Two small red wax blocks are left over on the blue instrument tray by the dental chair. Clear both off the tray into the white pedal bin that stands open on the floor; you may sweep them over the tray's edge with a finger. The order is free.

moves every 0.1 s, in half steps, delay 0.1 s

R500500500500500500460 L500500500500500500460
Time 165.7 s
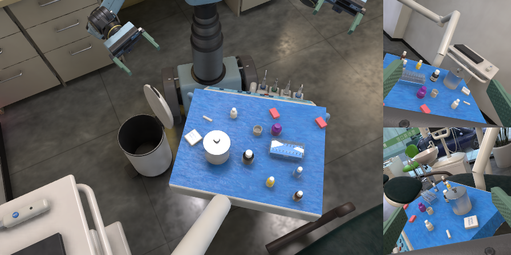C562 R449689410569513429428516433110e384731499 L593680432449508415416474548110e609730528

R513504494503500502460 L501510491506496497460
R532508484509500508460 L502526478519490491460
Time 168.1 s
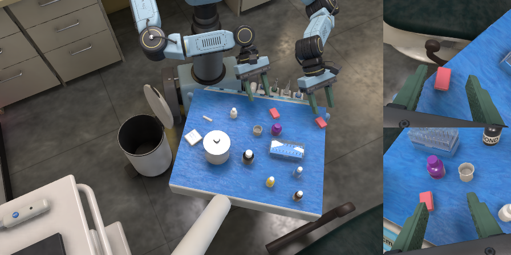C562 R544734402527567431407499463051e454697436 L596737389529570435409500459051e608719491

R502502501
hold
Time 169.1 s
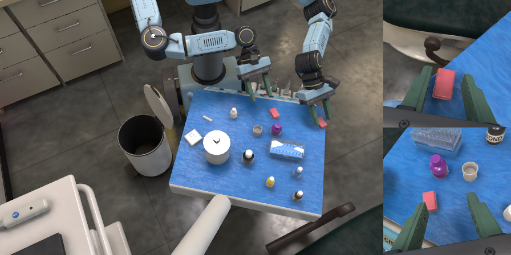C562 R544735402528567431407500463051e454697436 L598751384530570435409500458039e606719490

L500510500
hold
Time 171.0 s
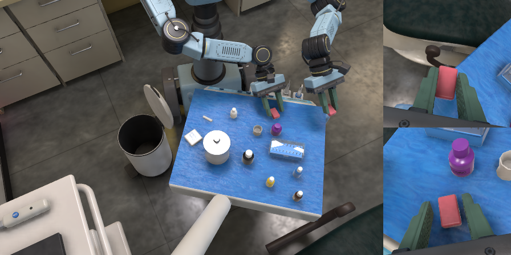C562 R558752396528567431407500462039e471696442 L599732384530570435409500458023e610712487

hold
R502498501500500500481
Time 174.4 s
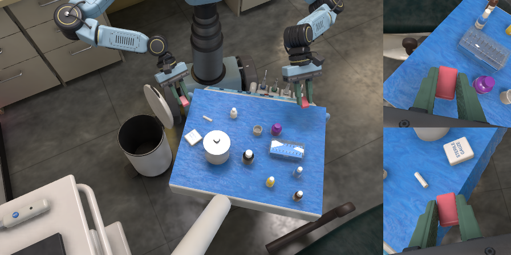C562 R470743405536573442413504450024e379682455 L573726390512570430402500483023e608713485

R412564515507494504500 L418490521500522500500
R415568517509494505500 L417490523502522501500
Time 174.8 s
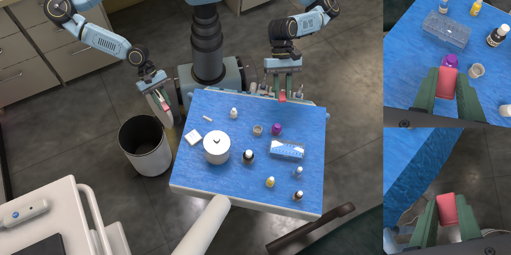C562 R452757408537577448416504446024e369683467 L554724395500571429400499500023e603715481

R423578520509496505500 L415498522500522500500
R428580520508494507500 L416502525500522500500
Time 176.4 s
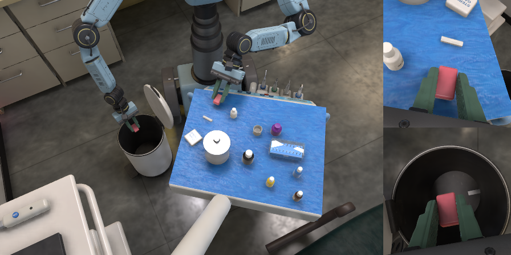C562 R404837428525593472421503439024e387716465 L505748408464570438414500550023e587727481

R490554508501500505527 L501518498500500500527
R492532505 L500512500
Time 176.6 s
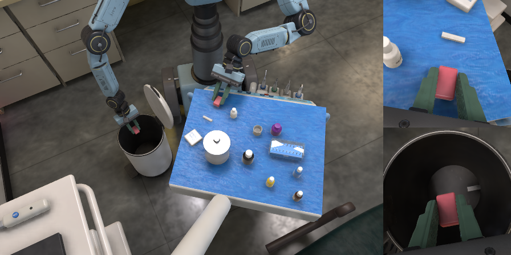C562 R403844430523594473421502439024e393722465 L505751408464570438414499550023e587728482

hold
hold
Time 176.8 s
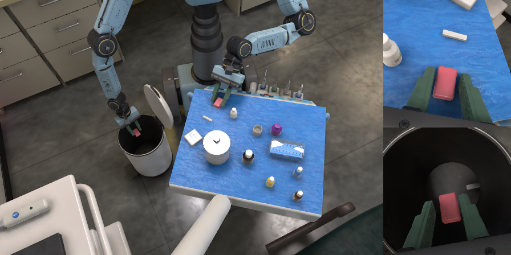C562 R403847430523594474421502439047e395723466 L505752408464570438414500550046e587728482

hold
R500500500
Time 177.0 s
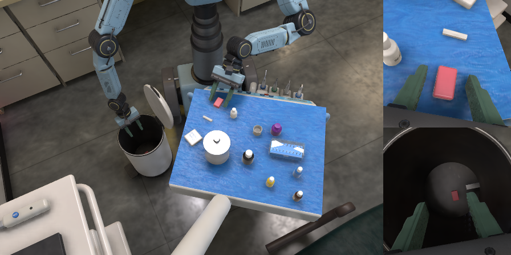C562 R403847430522594474421502439051e395723466 L505752408464570438414500550050e587728482

hold
hold
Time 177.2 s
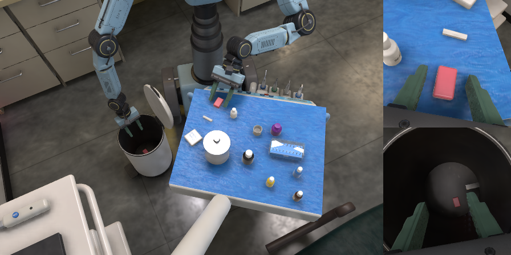C562 R403847430522594474421502439051e395723466 L505752408464570438414500550050e587728482

R500496500500500500515 L500496500
R509478496499498497500 L500474500
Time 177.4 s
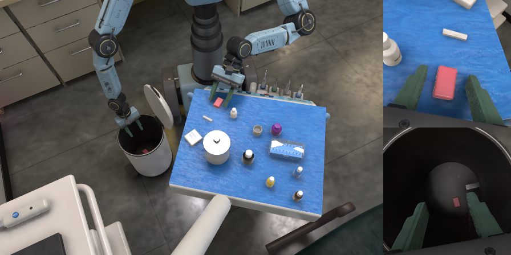C562 R403846430522594474421502439058e394723466 L505752408464570438414500550050e587728482

R520456489498498496500 L502450501
R531432483496498495500 L513426501
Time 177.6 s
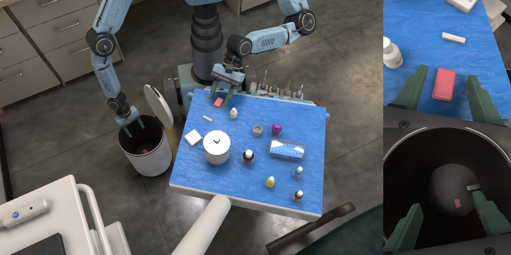C562 R405842429524593473421502438066e390719465 L506746408464570438414500550050e587727480

R542414480494496494500 L530412501503502499500
R548402477492494493500 L553418492
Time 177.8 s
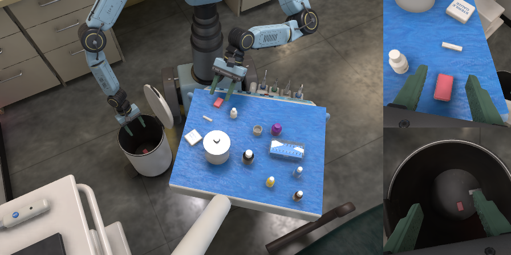C562 R409833427526592471422502437066e382712467 L509737408463570439414499551050e590723478

R553400478493492491500e453440512 L575432484502502501500e558450497
R554402479492492490500e465442505 L592448494
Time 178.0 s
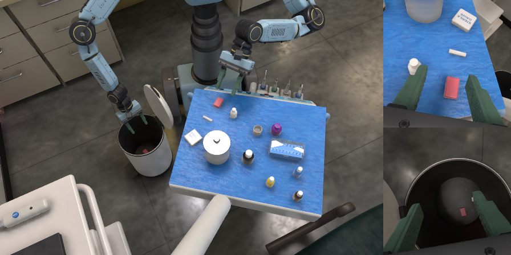C562 R415821424529591470424503435066e377705469 L517729407463571440414499551050e596718477

R555404481490492489500e469446505 L599460510500500500500
R556406484491492488500e472456512 L596470534498498499500
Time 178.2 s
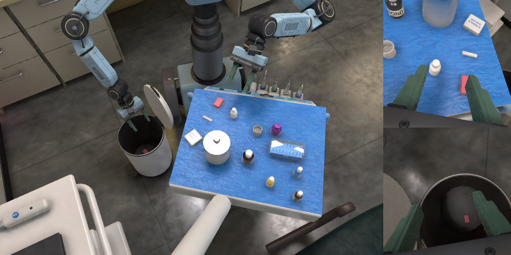C562 R421811422533588467426503433066e373699470 L528725408463571440414499551050e604713481

R558406485491490488500e475460515 L590478553
R559404486488488488500e480460511 L579484563
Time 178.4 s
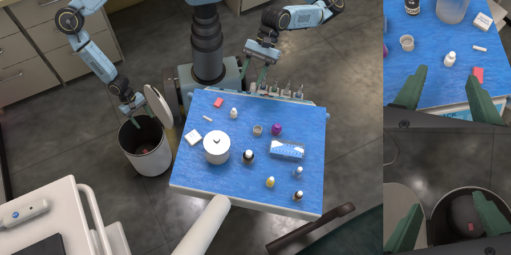C562 R427800420538586465429504430066e370695471 L537722414463570439414499551050e613710489

R561404487488488488500e484464507 L568488566498500499500
R562406490488488488500e487468506 L551492556
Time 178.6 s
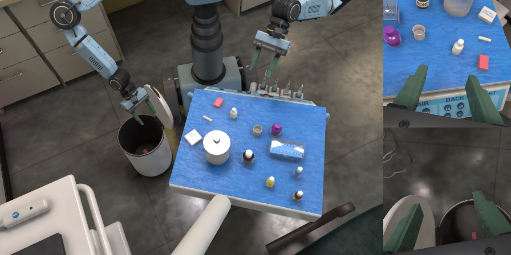C562 R433789419544582463432503427066e368691472 L545720421464570438414500551050e621707499

R562406490488488488500e490472506 L535494544
R563406491488488488500e491472504 L518496525
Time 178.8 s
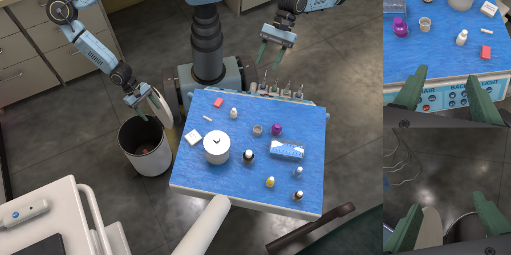C562 R440779418549579462436503423066e367688473 L549719426464570438414500551050e625703505

R564406494490488489500e493472500
R566410495491488492500e500478493
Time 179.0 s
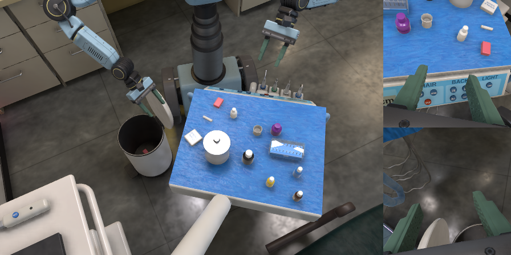C562 R447768417553575461439502420066e366685473 L550719427464570438414500551050e625703506

R569412494492488493500
R576418494493490496500
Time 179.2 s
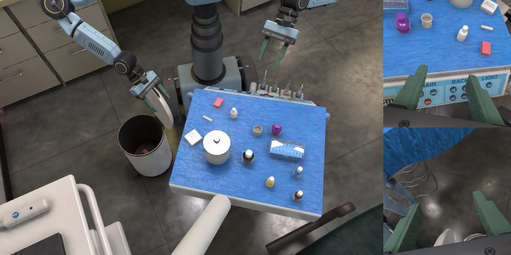C562 R455759417557572461443501418066e367683472 L550719427464570438414500551050e625703506

R581424492497492498500
R588434489500492500500
